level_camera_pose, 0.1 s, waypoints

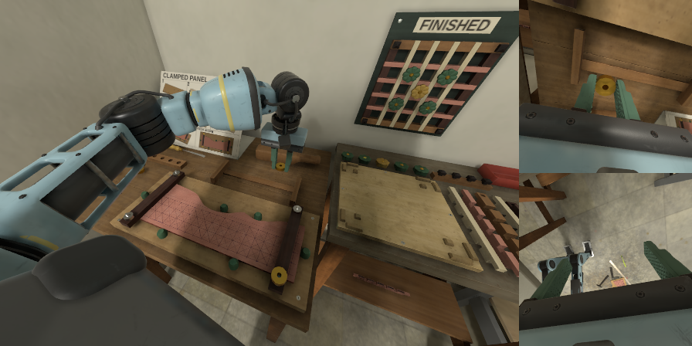R 464 273 -66, 0 100 0, 88 1 -47, 110. L 63 325 403, 0 100 1, -94 0 35, 28. Base. Head 29 41. Camera 1227, 0 66 75, 100 0 0
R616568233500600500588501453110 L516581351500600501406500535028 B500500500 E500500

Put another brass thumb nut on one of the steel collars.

L519580337500600499407500536000
